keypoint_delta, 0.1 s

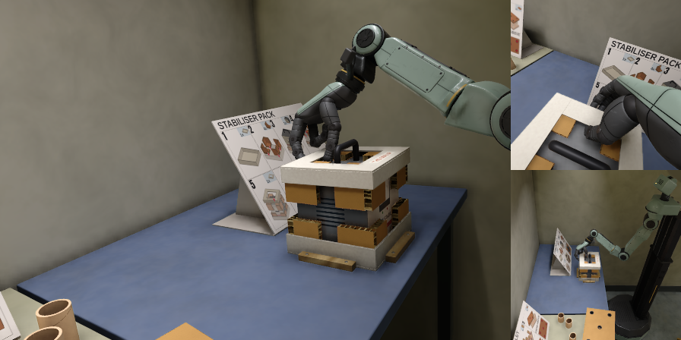R 114 171 847, -13 93 -36, -80 11 59, 39, tips 20 27 149, 31 84 150, 8 85 150, -13 50 70. Base. Camera 354, -2 22 98, 99 10 0

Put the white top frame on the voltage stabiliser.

R500501500496500502503499497t499500500i500499500m500499500r500500500
